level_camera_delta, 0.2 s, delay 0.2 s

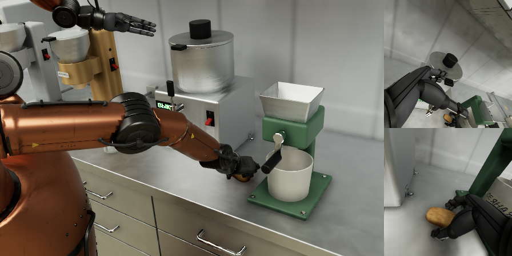R 97 643 986, -12 85 51, 95 -5 31, 59, tips 13 3 105, 20 75 105, 5 75 105, -9 34 55. L -153 202 1105, 87 22 -44, -38 -26 -89, 81, tips 13 10 103, 18 -89 104, 3 -89 105, -11 -90 102. Camera 658, -3 44 90, 100 8 0

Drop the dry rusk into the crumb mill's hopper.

R500500500499500500490t500505500i500495500m500495500r500500501 L499500500
